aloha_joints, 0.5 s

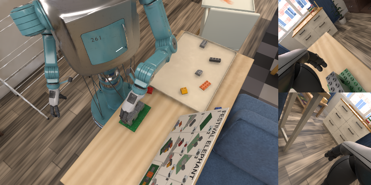R joints -56 -12 19 118 -8 -22 31, 90 -346 695, 0 0 -100, 77 -64 0, 96, tips 15 -12 123, 21 106 124, 4 106 125. L joints 35 10 -50 105 35 -77 -4, 408 -45 876, -1 -1 -100, -46 89 -1, 76, tips 15 -1 124, 24 -92 125, 6 -92 125. Torso joints 331. Base. Camera 754 -171 1658, -46 24 -86, 50 87 -3
[0.618, 0.178, -0.867, 1.833, 0.607, -1.349, -0.067, 0.79, 0.015, -0.001, 0.124, 0.024, -0.092, 0.125, 0.006, -0.092, 0.125, -0.972, -0.208, 0.329, 2.057, -0.145, -0.382, 0.539, 1.00, 0.015, -0.012, 0.123, 0.021, 0.106, 0.124, 0.004, 0.106, 0.125, 0.331, 0.000, 0.000, 0.000]

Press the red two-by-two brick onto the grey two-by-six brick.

[0.661, 0.193, -0.882, 1.865, 0.636, -1.375, -0.023, 0.80, 0.015, -0.001, 0.124, 0.024, -0.092, 0.125, 0.006, -0.092, 0.125, -0.972, -0.208, 0.329, 2.057, -0.145, -0.382, 0.539, 1.00, 0.015, -0.012, 0.123, 0.021, 0.106, 0.124, 0.004, 0.106, 0.125, 0.331, 0.000, 0.000, 0.000]
